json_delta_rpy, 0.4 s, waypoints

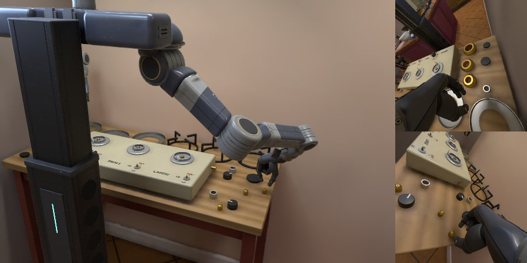R 310 -514 54, 0 0 -100, 50 87 0, 11, tips 15 29 124, 16 66 125, 6 43 74, -10 40 66, -21 39 60. L 473 453 158, 15 8 -99, 85 49 17, 21, tips 15 -29 124, 23 -65 125, 6 -65 126, -10 -40 66, -21 -39 60. Base. Camera -706 -613 637, 87 32 -37, 36 -93 3

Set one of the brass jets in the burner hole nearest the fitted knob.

{"right": {"position": {"x": 0.7, "y": 0.1, "z": -32.1}, "rotation": {"roll": -0.2, "pitch": 0.0, "yaw": 0.2}, "grip": 0.13, "thumb": {"thumb_x": 0.4, "thumb_y": -1.6, "thumb_z": 0.8}, "index": {"index_x": -0.6, "index_y": 1.0, "index_z": 0.7}, "middle": {"middle_x": 0.0, "middle_y": 0.2, "middle_z": 0.2}, "ring": {"ring_x": 0.0, "ring_y": 0.0, "ring_z": 0.1}, "little": {"little_x": -0.2, "little_y": 0.0, "little_z": 0.1}}, "left": {"position": {"x": 0.2, "y": -0.1, "z": -0.1}, "thumb": {"thumb_x": 0.4, "thumb_y": -0.1, "thumb_z": 0.0}, "index": {"index_x": 0.0, "index_y": -0.3, "index_z": 0.8}, "middle": {"middle_x": 0.0, "middle_y": -0.2, "middle_z": 0.1}, "ring": {"ring_x": -0.1, "ring_y": 0.0, "ring_z": 0.1}, "little": {"little_x": 0.3, "little_y": 0.0, "little_z": 0.1}}, "base": {"forward": -0.2, "left": 0.0, "turn_left": 0.0}}
